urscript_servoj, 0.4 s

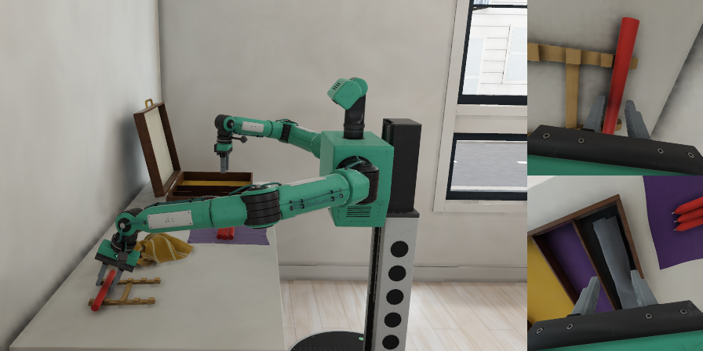R joints 95 66 -83 106 -85 100 -129, 543 -384 177, 1 0 -100, 17 99 0, 48. L joints 91 41 -105 56 91 -55 -69, 832 426 31, 40 0 -91, 91 6 40, 31. Torso joints 575. Base. Camera 405 1667 686, -2 -97 -25, -100 1 2
servoj([1.6621, 1.1511, -1.4400, 1.8553, -1.4790, 1.7541, -2.2573]) # right
rq_move(143) # right
servoj([1.5872, 0.7091, -1.8304, 0.9763, 1.5943, -0.9686, -1.2092]) # left
rq_move(183) # left
set_torso([0.575])
set_base([0.000, 0.000, 0.0000])

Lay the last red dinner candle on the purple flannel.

servoj([1.5868, 0.7069, -1.8299, 0.9742, 1.5947, -0.9707, -1.2093]) # left
rq_move(197) # left
